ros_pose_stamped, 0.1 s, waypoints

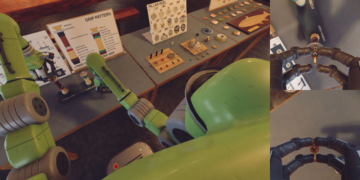R 514 -76 841, 1 0 -100, 46 89 1, 0, tips 18 -10 130, 18 6 130, -18 8 131, -18 -8 131. L 644 152 997, 1 1 -100, -92 39 0, 7, tips 19 12 131, 18 -11 130, -18 -12 130, -18 12 131. Base. Camera 93 -36 1457, 46 -27 -85, -51 -86 0
right_pose: {position: {x: 0.5136, y: -0.0763, z: 0.8410}, orientation: {x: 0.239, y: 0.971, z: 0.002, w: 0.003}}
right_gripper: {position: 0.0000}
right_thumb: {thumb_x: 0.0184, thumb_y: -0.0097, thumb_z: 0.1299}
right_index: {index_x: 0.0184, index_y: 0.0058, index_z: 0.1304}
right_middle: {middle_x: -0.0184, middle_y: 0.0077, middle_z: 0.1306}
right_ring: {ring_x: -0.0184, ring_y: -0.0076, ring_z: 0.1309}
left_pose: {position: {x: 0.6442, y: 0.1525, z: 0.9968}, orientation: {x: -0.554, y: 0.833, z: 0.001, w: 0.004}}
left_gripper: {position: 0.0074}
left_thumb: {thumb_x: 0.0186, thumb_y: 0.0119, thumb_z: 0.1308}
left_index: {index_x: 0.0184, index_y: -0.0115, index_z: 0.1303}
left_middle: {middle_x: -0.0184, middle_y: -0.0120, middle_z: 0.1304}
left_ring: {ring_x: -0.0184, ring_y: 0.0118, ring_z: 0.1305}
base: {forward: 0.0000, left: 0.0000, turn_left: 0.000}

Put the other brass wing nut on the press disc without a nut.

right_pose: {position: {x: 0.5496, y: -0.0745, z: 0.8710}, orientation: {x: -0.075, y: 0.997, z: 0.001, w: 0.003}}
right_thumb: {thumb_x: 0.0184, thumb_y: -0.0046, thumb_z: 0.1264}
right_index: {index_x: 0.0184, index_y: -0.0042, index_z: 0.1240}
right_middle: {middle_x: -0.0184, middle_y: -0.0029, middle_z: 0.1244}
right_ring: {ring_x: -0.0184, ring_y: 0.0043, ring_z: 0.1243}
left_pose: {position: {x: 0.6446, y: 0.1535, z: 0.9976}, orientation: {x: -0.809, y: 0.588, z: 0.002, w: 0.003}}
left_gripper: {position: 0.0080}
left_thumb: {thumb_x: 0.0185, thumb_y: 0.0121, thumb_z: 0.1303}
left_index: {index_x: 0.0184, index_y: -0.0116, index_z: 0.1303}
left_middle: {middle_x: -0.0184, middle_y: -0.0114, middle_z: 0.1305}
left_ring: {ring_x: -0.0184, ring_y: 0.0115, ring_z: 0.1304}
base: {forward: 0.0005, left: 0.0000, turn_left: 0.000}
